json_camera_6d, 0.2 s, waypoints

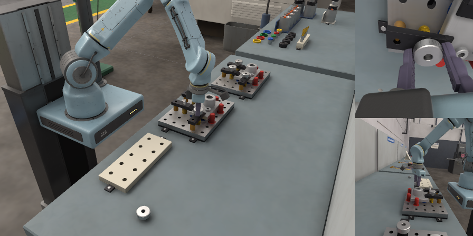R 74 -22 1069, 0 83 56, 13 -55 82, 35. Base. Camera 667, 0 -83 -56
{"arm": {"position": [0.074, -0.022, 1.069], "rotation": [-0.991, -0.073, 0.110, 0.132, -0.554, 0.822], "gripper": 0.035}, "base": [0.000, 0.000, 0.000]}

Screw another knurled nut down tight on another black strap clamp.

{"arm": {"position": [0.068, -0.023, 1.072], "rotation": [-0.847, -0.295, 0.442, 0.532, -0.472, 0.703], "gripper": 0.000}, "base": [0.000, 0.000, 0.000]}
